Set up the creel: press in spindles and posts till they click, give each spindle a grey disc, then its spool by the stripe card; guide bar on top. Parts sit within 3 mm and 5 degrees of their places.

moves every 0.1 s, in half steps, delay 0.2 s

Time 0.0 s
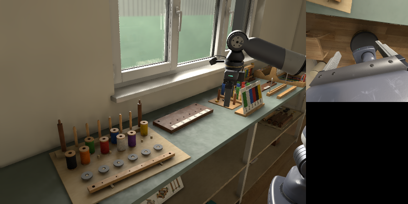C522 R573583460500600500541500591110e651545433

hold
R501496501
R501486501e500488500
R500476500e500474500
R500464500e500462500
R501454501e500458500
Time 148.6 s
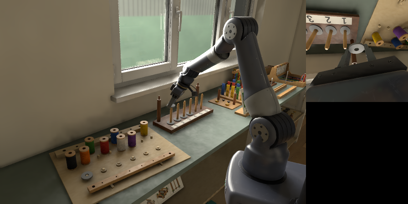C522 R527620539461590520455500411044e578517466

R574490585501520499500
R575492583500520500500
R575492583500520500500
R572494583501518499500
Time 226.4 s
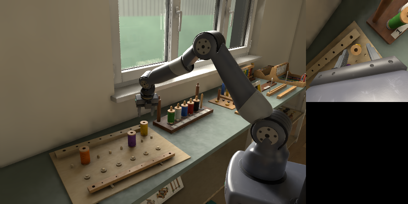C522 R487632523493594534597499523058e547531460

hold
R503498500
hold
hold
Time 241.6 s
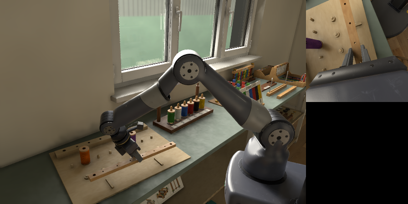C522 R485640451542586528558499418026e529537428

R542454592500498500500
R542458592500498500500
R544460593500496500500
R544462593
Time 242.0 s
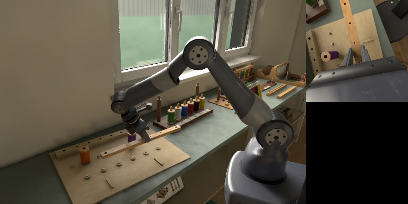C522 R494629471541587529559499419026e538529437

R543464596503498500500
R543466596501496499500
R543468596
R543470596500496500500
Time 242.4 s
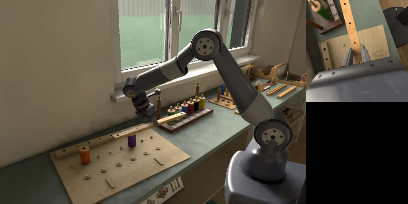C522 R503622491540586530561499421026e545525446

R543470596
R543470596501496501500
R542472595
R543474596501496499500
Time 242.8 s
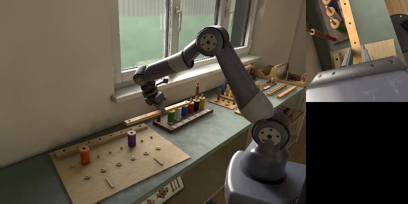C522 R513615513540587530563498422026e551523454

R545476598501496499500
R545476598
R543476596501498501500
R543478596500496500500
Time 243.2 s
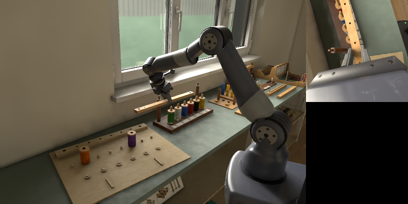C522 R522610534539587532565499424026e556526463

R545478598
R545480598503498500500
R543484596503498500500
R543486596500496500500
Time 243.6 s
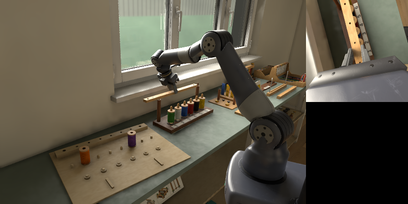C522 R532606556538587532566499425026e559531474

R542492595
R538498585
R529510560
R519518535503498500500
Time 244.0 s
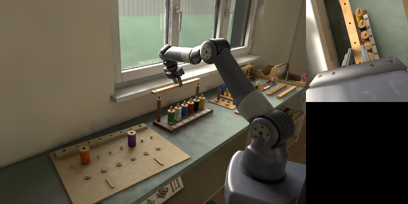C522 R541604577537587533568499426026e561543486

R507522516
R503522503
R501514499
hold
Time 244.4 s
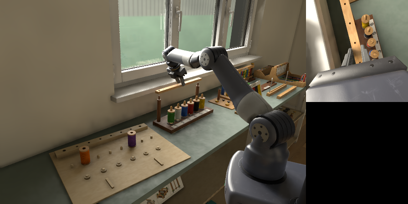C522 R544608584537587534569499427026e562547490

hold
R500498497
hold
R500498497
R500498494
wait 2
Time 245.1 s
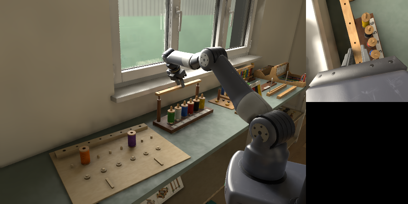C522 R544610584537587534568499427026e562547490

hold
R501504499
R501512499
R501520499
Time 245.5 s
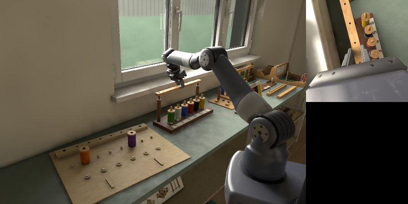C522 R544610583537587534568499427026e562547489

R501522499
R501520499
R501514499501500499510
R501508499501500499509
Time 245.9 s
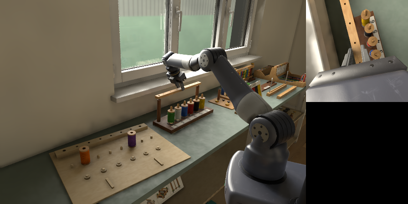C522 R544615584537587534568499427026e561548490

hold
hold
hold
hold
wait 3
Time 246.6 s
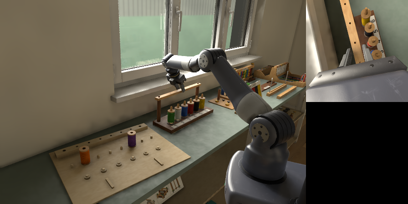C522 R544616584538586534568499427035e561549490

hold
hold
R503498497
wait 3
R501482499
R501466499
R504454496
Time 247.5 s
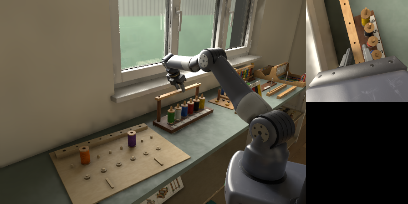C522 R544616584538586534568499427035e561548490

R509450492500500500540
R522444477500500500540
R537444460500500500540
R551448444501500501535
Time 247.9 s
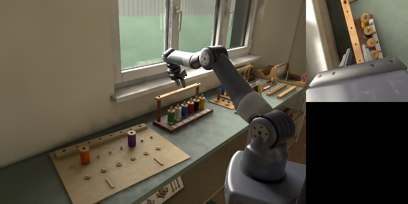C522 R545607582538586534569499427040e564542487

R560460436
R560472436
R556482440
R541490453
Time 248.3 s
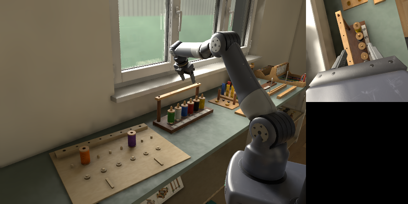C522 R557597570537586535569500427076e573525474

R528494468
R513498485
hold
R501500499
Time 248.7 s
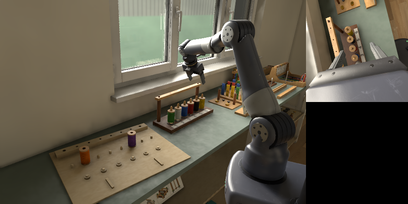C522 R565595562537586535569500427080e577519468

hold
hold
hold
hold
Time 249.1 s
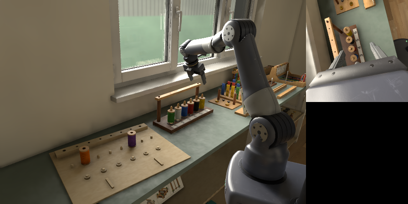C522 R565595561537586535569500427080e577519468

hold
hold
hold
hold
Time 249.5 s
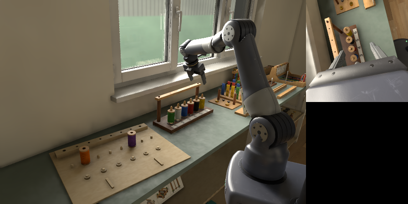C522 R565595562537586535569500427080e577519468

done
